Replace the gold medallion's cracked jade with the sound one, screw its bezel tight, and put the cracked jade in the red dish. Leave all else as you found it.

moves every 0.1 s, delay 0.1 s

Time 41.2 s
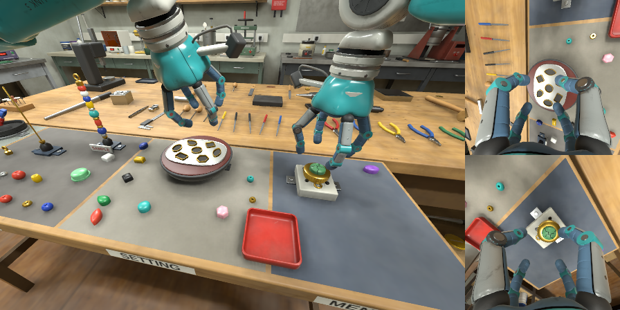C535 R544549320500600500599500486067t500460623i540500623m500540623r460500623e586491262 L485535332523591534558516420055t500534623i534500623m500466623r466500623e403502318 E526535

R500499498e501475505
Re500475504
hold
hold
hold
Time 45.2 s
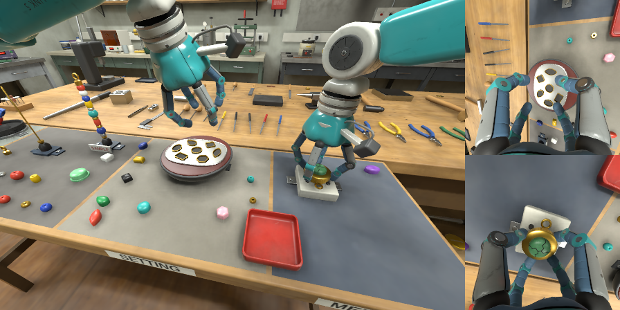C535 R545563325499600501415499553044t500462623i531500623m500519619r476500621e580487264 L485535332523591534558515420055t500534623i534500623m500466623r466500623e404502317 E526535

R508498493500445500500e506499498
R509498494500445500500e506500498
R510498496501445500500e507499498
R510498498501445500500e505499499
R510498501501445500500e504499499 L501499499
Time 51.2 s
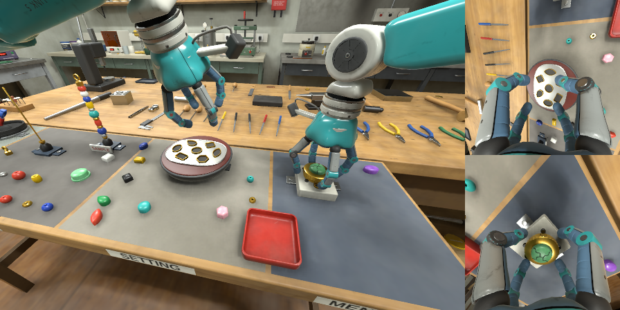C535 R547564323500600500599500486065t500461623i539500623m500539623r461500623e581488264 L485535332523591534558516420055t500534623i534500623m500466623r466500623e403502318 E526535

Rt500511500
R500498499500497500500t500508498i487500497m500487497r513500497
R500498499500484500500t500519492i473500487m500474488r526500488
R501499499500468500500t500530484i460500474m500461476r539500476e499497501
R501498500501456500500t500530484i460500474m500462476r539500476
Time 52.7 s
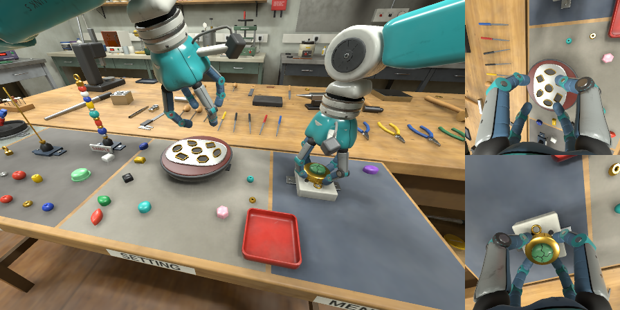C535 R547564324500600500463500593045t500471622i529500622m500528622r472500621e581487265 L485535332523591534558516420055t500534623i534500623m500466623r466500623e403502318 E526535

R499498502501444501500e499498500
R499497501501444501500i458499472r539499475
R499497501501445501500
R499498501501445501500
R499498501501444501500e499498501
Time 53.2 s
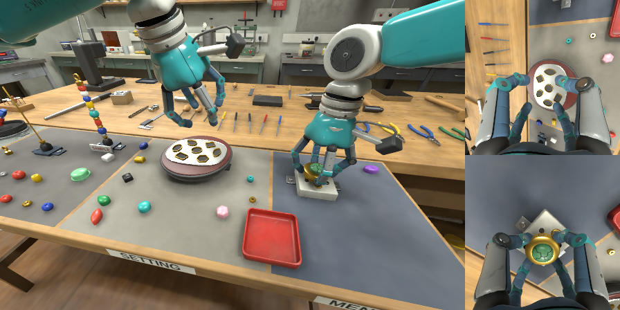C535 R547564323500600499401500515045t500471622i530500622m500529622r472500621e581487265 L485535332523591534558516420055t500534623i534500623m500466623r466500623e403502318 E526535

R498498501501444501500
R498498500501444501500i458499472m501460474r539499475
R498498500501445501500
R498498500501445501500e499498501
R499498500500449501500
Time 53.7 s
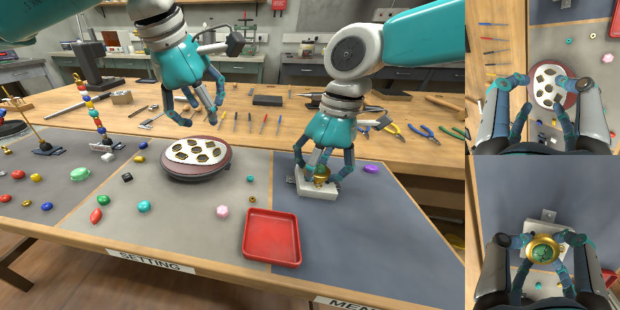C535 R546563323501600500438500422044t500471622i529500622m500529622r472500621e581487265 L485534332523591534558516420055t500534623i534500623m500466623r466500623e403502318 E526535

R499498500500456501500
R499498500500474501500
hold
hold
R499498500500500500500
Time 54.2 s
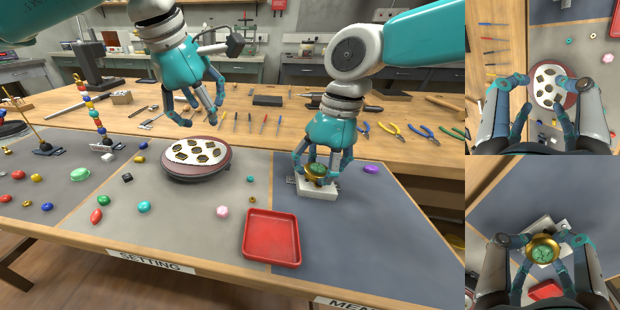C535 R547564323500600500495500400044t500471622i529500622m500529622r471500621e581487265 L485535332523591534558516420055t500534623i534500623m500466623r466500623e403502318 E526535

Rt500523489i466499481m501467482r532499483
R498497500t500508497i487500496m500488496r512500496
Rt500499500i501500500m500501500r499500500
R498497500t500498500i502500500m500502500r498500500
R498497500500503500500t500497500i502500500m500502500r497500500
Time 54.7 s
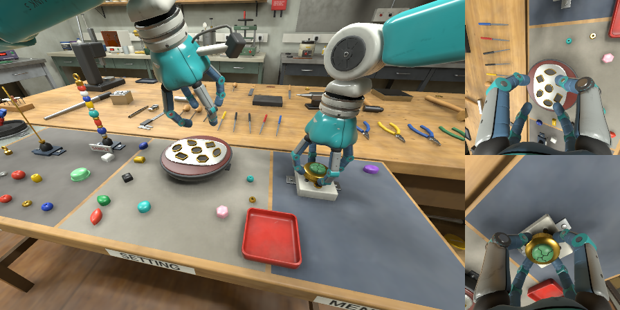C535 R546563323500600500495500400047t500470622i531500623m500530622r470500622e581487265 L485535332523591534558516420055t500534623i534500623m500466623r466500623e403502318 E526535

R498497500500516500500t500497500i502500500m500502500
R499498500500532500500r498500500
R500499499500544500500t500499500e501499500
R500499499500552499500
R499498500499555499500t500501500
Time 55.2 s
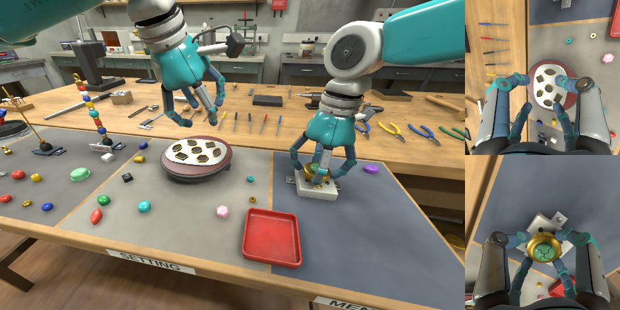C535 R546563324500600500454500411054t500466622i535500623m500533622r467500622e581487265 L485535332523591534558516420055t500534623i534500623m500466623r466500623e403502318 E526535

R499498500499556500500i501500500m500501500r499500500e498500501
R500499500500555500500
R501499500500555499500
R501499500499555499500
R500498500499556500500e499498501
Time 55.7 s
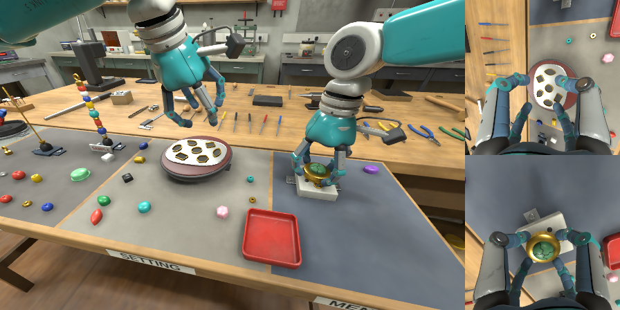C535 R546563324500600500400500494054t500467622i535500623m500534622r467500622e581487265 L485535332523591534558516420055t500534623i534500623m500466623r466500623e403502318 E526535

R500498499499556500500i499500500
R501498499499555499500
R500499499499555499500
R500499499500556499500e501500499
R500499499500556499500
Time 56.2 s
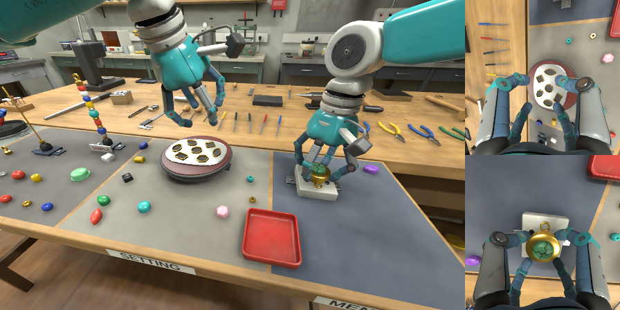C535 R547563324500600500445500583054t500466622i535500623m500534622r466500622e580487265 L485535332523591534558516420055t500534623i534500623m500466623r466500623e403502318 E526535

R500499499500555500500
R500499498499555500500e501499500
R500499498499556500500
R500499499500556499500
R500499498500555499500
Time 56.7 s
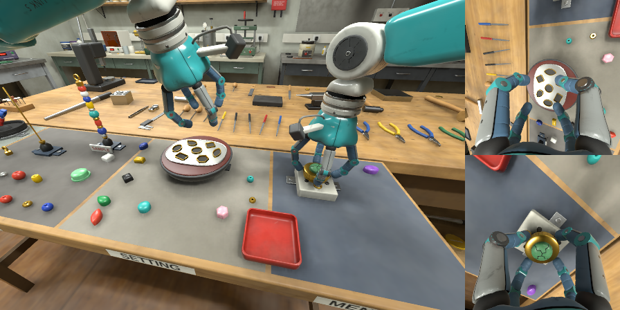C535 R547563324500600500544500590054t500466622i535500623m500534622r466500622e581487264 L485535332523591534558516420055t500534623i534500623m500466623r466500623e403502318 E526535

R500499498499555499500e500499500
R499499499499555500500
R499499499500551500500
R500499499500544499500t500499500i501500500m500501500r499500500
R500499499500526499500t500498501m500502500r498500501
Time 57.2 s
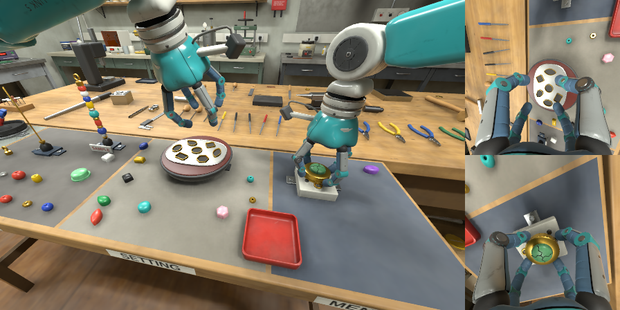C535 R547564323500600500600500510054t500467622i535500623m500534622r466500622e582488264 L485535332523591534558516420055t500534623i534500623m500466623r466500623e403502318 E526535

R499499499500509500500
Rt500498501
Ri501500500r499500500
Rt500504500i496500500m500497500r503500500
Rm500496501r504500500
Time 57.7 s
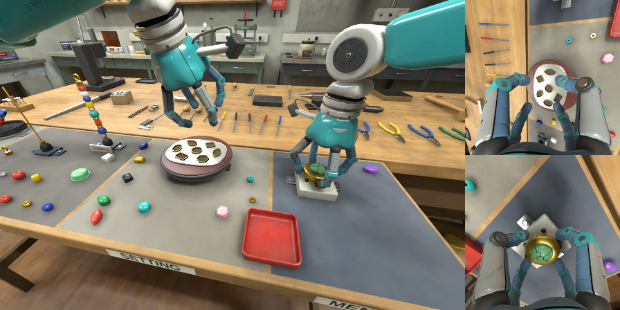C535 R547564323500600500599500486058t500464623i536500623m500536622r465500623e582488264 L485535332523591534558516420055t500534623i534500623m500466623r466500623e403502318 E526535

Rt500505500
Rt500505500i496500500m500496500r504500500
Rt500499500i496500500m500495500r504500500
Rt500499500i501500500m500495500r504500500
Rt500507498i491500498m500491498r508500498
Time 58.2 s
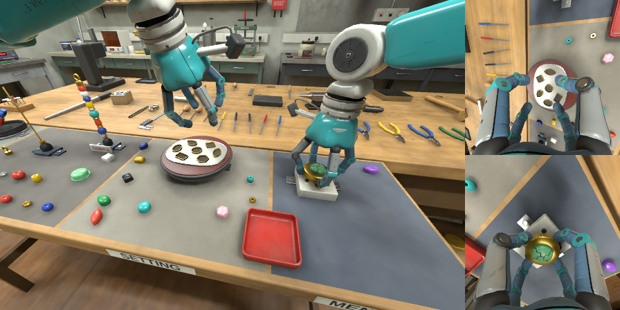C535 R547564323500600500599500486050t500468623i532500623m500531623r469500623e582488264 L485535332523591534558516420055t500534623i534500623m500466623r466500623e403502318 E526535

Rt500522492i473500489m500473488r527500489
Rt500532483i458500475m500460474r540500475
Rt500533481i457500471m500458470r542500471
R500498499500498500500t500530484i460500475m500460474r539500475
R500498499500484500500t500528485i462500477m500462477r537500478e499497501
R500498499500468500500t500528486i463500478m500463478r536500479
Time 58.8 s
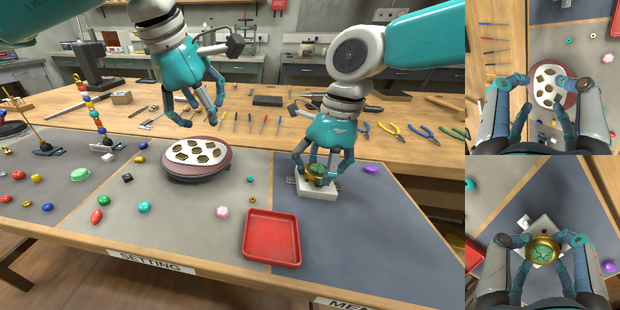C535 R547564323500600500599500488045t500471622i529500622m500529622r471500622e582488264 L485535332523591534558516420055t500534623i534500623m500466623r466500623e403502318 E526535

R501498500501456500500t500527486i464500479m500464479r535500480
R501498500501448501500t500527487m500465480
R501498500500445501500i464500480e499498501
R495498502501442501500t500533484i457500476m500468480r531500482
R491498498500441501500t500542479i455500471m500474483r532500480
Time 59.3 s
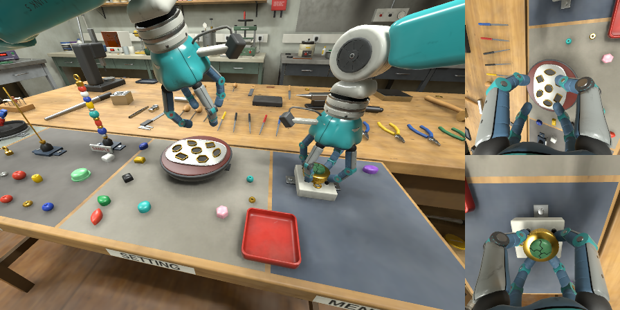C535 R549564324500600500578500562044t500462624i532500623m500519620r477500621e581487264 L485535332522591534558516420055t500534623i534500623m500466623r466500623e403502318 E526535

R491498495501441501500t500544478i457499471m501476484r532499480
R498498493500441499500i461500472m500468476r542500472e499498499
R499499494500442500500t500541479m500466474e499498501
R500499494500443500500e501499500
R501498494500444500500e503500499
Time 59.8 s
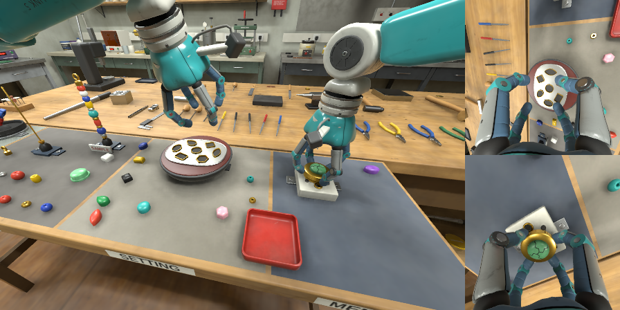C535 R546564325500600501483499599045t500463624i528500622m500521620r473500621e580487264 L485535332523591534558515420055t500534623i534500623m500466623r466500623e403502317 E526535

R503498495500444500500e502500499
R504498496500444500500r540501473e503500498
R505498496500445500500e503499499
R506498498501445500500e504499499
R506498499501445501500i459501471m501466475r540501474e504499500
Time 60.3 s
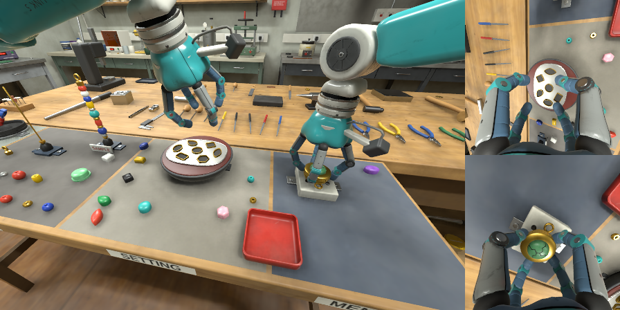C535 R545564324500600500406500534045t500463624i528500622m500520620r473500621e580487265 L485535332523591534558516420055t500534623i534500623m500466623r466500623e404502318 E526535

R506498500501445501500i459501471m501466474r539501474e504499499
R506498502501445500500i459501471m501466474r539501474e502499499
R506498503501445500500i459501471m501466474r539501474e501500500
R505498504502445501500i459501471m502466474r539501474e502500500
R504498505501445502500i459501471m502466474r539501474e501499500
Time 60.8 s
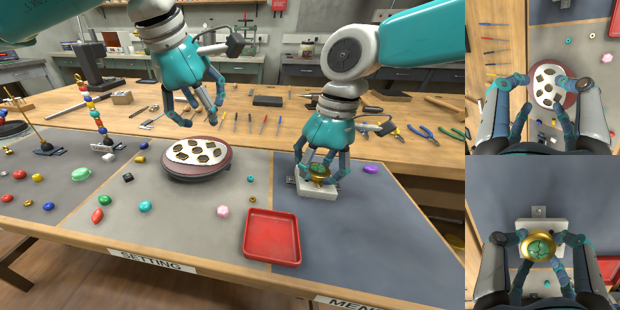C535 R545564323501600499423500437045t500462624i528500622m500521620r473500621e580487265 L485534332523591535558516420055t500534623i534500623m500466623r466500623e403502318 E526535

R503498506501449501500m500467475r540500473
R502498507502456501500
R500498507501473501500
hold
hold
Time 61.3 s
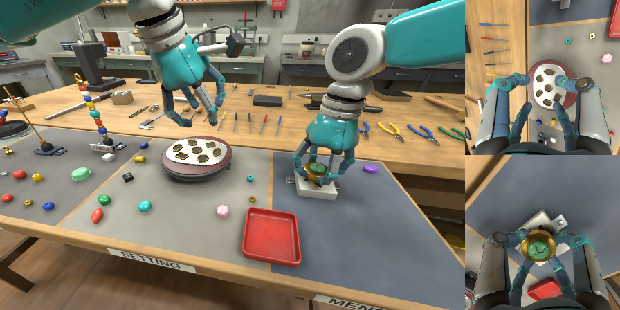C535 R546564322501600499494499400045t500463624i528500622m500521620r473500621e582487265 L485534332523591535558516420055t500534623i534500623m500466623r466500623e403502319 E526535

R498498508501500501500
hold
hold
Rt500533486i466500481m500473483r533500482
Rt500512497i487500496m500490496r513500496
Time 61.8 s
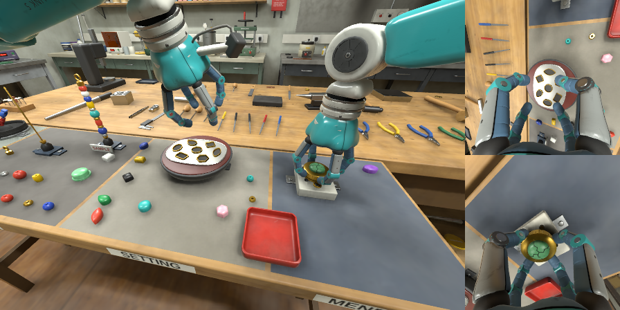C535 R546564322501600499496499400045t500463624i528500622m500521620r473500621e582487265 L485534332523591535558516420055t500534623i534500623m500466623r466500623e403502319 E526535

R498497508t500499500i501500500m500501500r499500500
Rt500497500i501500500m500501500r498500500
R499497506t500495500i502500499m500501499r498500499
R499497503t500494500i502500500m500499499r497500500
Rt500497500i508500500m500508500r492500501
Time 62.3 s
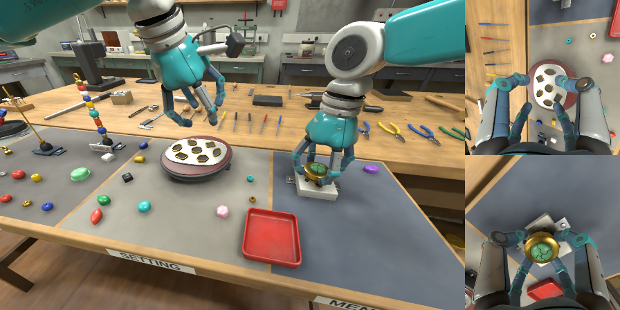C535 R546563323500600499496499400055t500461623i532500623m500529622r469500622e581487265 L485535332523591534558516420055t500534623i534500623m500466623r466500623e403502318 E526535

R498497500500503500500t500501500i509500500m500511501r491500501
R498497500500516500500i506500500m500512501r493500501
R499498500500530500500m500507501
R500499500500542500500m500502500e500499500
R500499500500549499500m500499500
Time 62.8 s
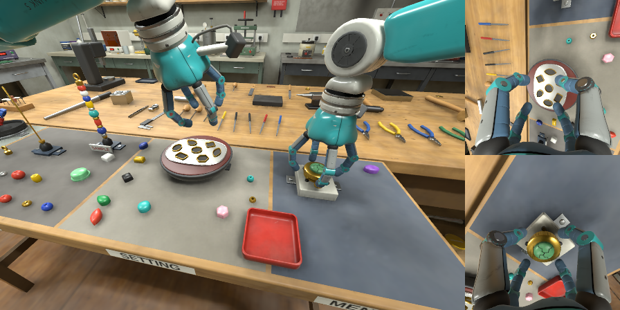C535 R546562323500600500473500404068t500460623i540500623m500541623r461500623e581487265 L485535332523591534558516420055t500534623i534500623m500466623r466500623e403502318 E526535

R500498500499551499500
R499499500499552500500
R500499500499552500500e499499500
R500499500499552499500
R500498500500552499500
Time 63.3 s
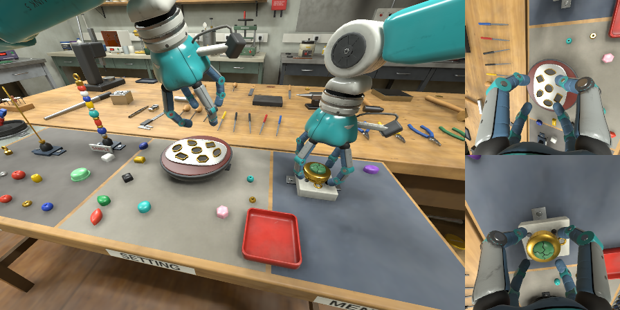C535 R546563324500600500406499467067t500460623i540500623m500540623r460500623e581487265 L485535332523591534558516420055t500534623i534500623m500466623r466500623e403502318 E526535

R500499499500552499500
R501499499499552500500e500499501
R501499500499552500500
R501498500500552499500
R501499499499552499500
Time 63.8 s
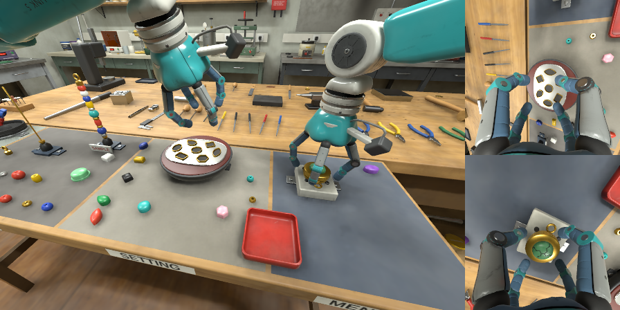C535 R547563324500600500420500560067t500460623i540500623m500540623r460500623e581486265 L485535332523591534558516420055t500534623i534500623m500466623r466500623e403502318 E526535

R500499498499552500500
R500499498500552499500e501499500
R501499498500552499500
R500499499499552500500
R500499499499552500500e500500500
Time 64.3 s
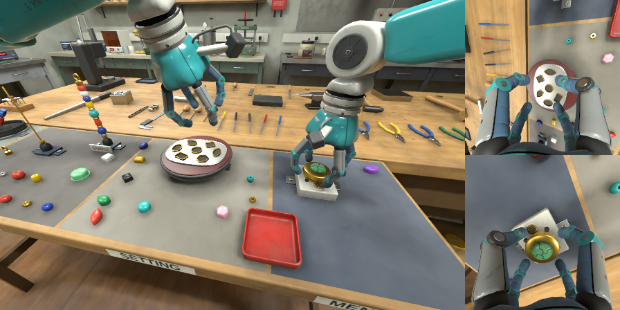C535 R547563324500600500505500600067t500460623i540500623m500540623r460500623e581487265 L485535332523591534558516420055t500534623i534500623m500466623r466500623e403502318 E526535

R500499498500552499500
R500499498500552499500
R499499498499552500500
R499499499499552500500e499499500
R499499499499551499500
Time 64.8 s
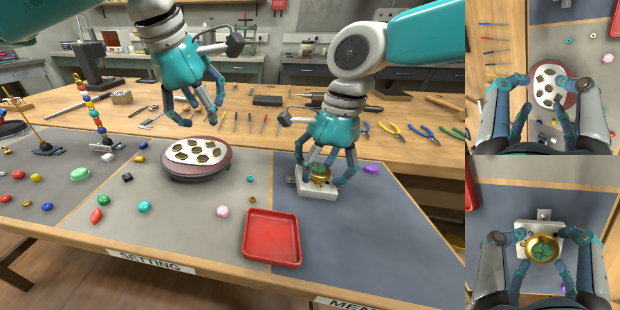C535 R547563323500600500586500552067t500460623i540500623m500540623r460500623e582487264 L485534332523591534558516420055t500534623i534500623m500466623r466500623e403502318 E526535

R499499499500548499500
R499499498500541499500
R500499499500524500500
R499499499500508500500
R500499499500502500500
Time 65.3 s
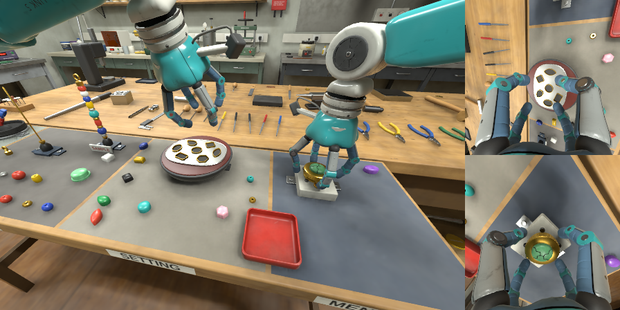C535 R547564323500600500598500478067t500460623i540500623m500540623r460500623e582488264 L485535332523591534558516420055t500534623i534500623m500466623r466500623e403502318 E526535

R500498499
Rt500505499i496500500m500496500r504500500
Rt500512499i488500500m500488500r512500500
R499498499500499500500t500512500m500488500
Rt500503499i495500499m500494499r506500499
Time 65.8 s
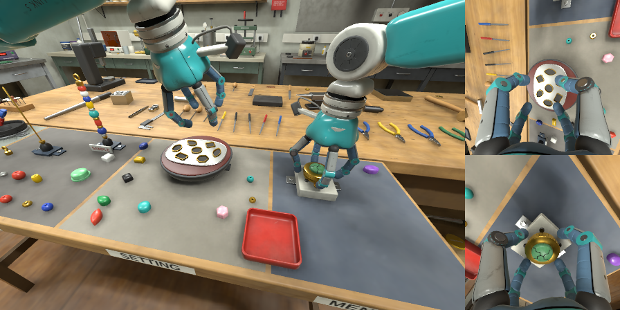C535 R547564323500600500597500476059t500464623i537500623m500537623r464500623e582488264 L485535332523591534558516420055t500534623i534500623m500466623r466500623e403502318 E526535

R500498499500498500500t500513495i481500493m500481493r519500493
R500499499500485500500t500524488i466500482m500467482r533500482
R500498500501470500500t500531483i458500473m500459473r541500473e499497501
R500498500501458500500t500531483
R501497500501451501500
